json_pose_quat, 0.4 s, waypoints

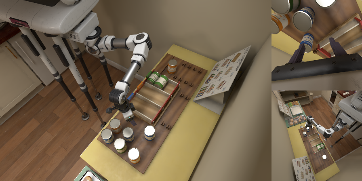R 657 -334 180, 22 5 -97, -71 69 -13, 74. Base. Camera 905 -682 1093, -28 48 -83, 91 42 -6
{"arm": {"position": [0.657, -0.334, 0.180], "rotation": [0.112, -0.392, 0.913, -0.021], "gripper": 0.074}, "base": [0.000, 0.000, 0.000]}

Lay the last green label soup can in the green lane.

{"arm": {"position": [0.642, -0.469, 0.156], "rotation": [0.271, -0.294, 0.913, 0.077]}}
